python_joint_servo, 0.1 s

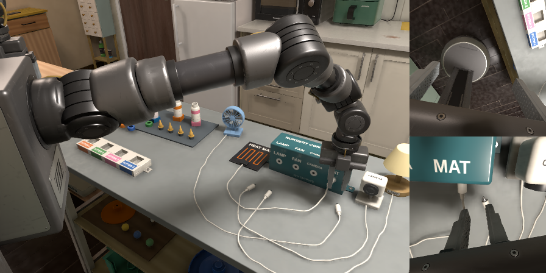R joints 38 107 -96 67 -40 32 -79, 77 -838 76, -1 1 -100, -59 -81 0, 24. L joints 140 -6 -105 103 -56 44 -154, 383 -54 366, 0 0 -100, 0 -100 0, 110. Torso joints 737. Base. Camera -495 -328 665, 83 -21 -52, -27 -96 -5
right.servo_j([0.665, 1.871, -1.673, 1.173, -0.698, 0.562, -1.387])
right.gripper.move(0.024)
left.servo_j([2.443, -0.106, -1.837, 1.790, -0.975, 0.762, -2.696])
left.gripper.move(0.110)
torso.move(0.737)
base.move(0.000, 0.000, 0.000)

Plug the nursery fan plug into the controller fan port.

right.servo_j([0.688, 1.903, -1.790, 1.217, -0.577, 0.563, -1.469])
